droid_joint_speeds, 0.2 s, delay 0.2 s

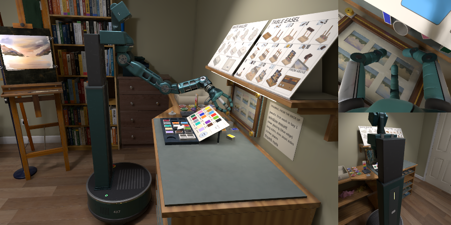R joints 14 51 58 -54 -69 -72, 742 -280 956, 66 -34 -67, 29 94 -18, 42, tips 0 -29 152, 25 15 152, -25 15 152. Torso joints 595. Base. Camera 195 -1528 1361, 12 94 -32, 99 -12 3

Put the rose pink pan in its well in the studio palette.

[0.00, 0.06, -0.19, 0.09, 0.35, -0.64, 0.72, 0.000, 0.000, 0.000, 0.000, 0.000, 0.000, 0.000, 0.000, 0.000, 0.000, 0.000, 0.000, 0.00]
